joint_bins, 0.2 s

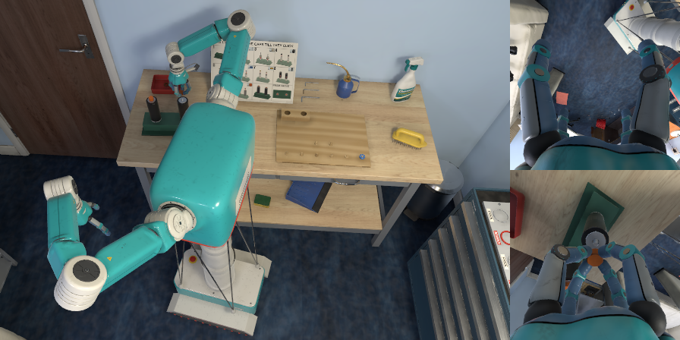R joints 42 113 -54 129 100 -68 -60, 290 -464 231, 0 0 -100, 0 100 0, 16, tips 0 -15 122, 15 0 121, 0 14 122, -15 0 121. L joints 149 91 -128 133 -57 80 -35, 291 308 392, 0 1 -100, 1 -100 -1, 126, tips 0 73 123, 73 0 123, 0 -73 123, -73 0 123. Torso joints 597. Base. Camera -327 734 1552, 12 -55 -83, -97 -26 3

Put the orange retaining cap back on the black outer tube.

125 126 126 128 123 132 129 2 128 128 128 127 128 128 128 128 128 128 128 128 128 128 128 128 128 128 128 255 128 128 128 128 128 128 128 128 128 128 128 128 128 128 128 128
